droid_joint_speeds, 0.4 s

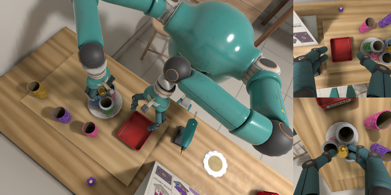R joints -40 142 84 95 -67 89 -121, 500 -220 149, 0 0 -100, 99 -17 0, 32, tips 0 -25 145, 12 24 147, -12 24 146. L joints 138 45 -73 105 -90 92 -6, 499 -23 204, 41 -5 -91, -13 -99 0, 73, tips 0 46 145, 12 -44 147, -12 -44 147. Torso joints 350. Base. Camera 671 33 812, -36 -14 -92, -60 79 12

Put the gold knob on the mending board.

[0.18, 0.02, -0.23, 0.00, 0.10, -0.09, 2.19, 0.73, 0.000, -0.003, 0.000, 0.000, 0.000, 0.000, 0.000, 0.003, 0.000, 0.00, 0.00, 0.00, 0.00, 0.00, 0.00, 0.00, 0.42, 0.000, 0.000, 0.000, 0.000, 0.000, 0.000, 0.000, 0.000, 0.000, -0.001, 0.000, 0.000, 0.000]
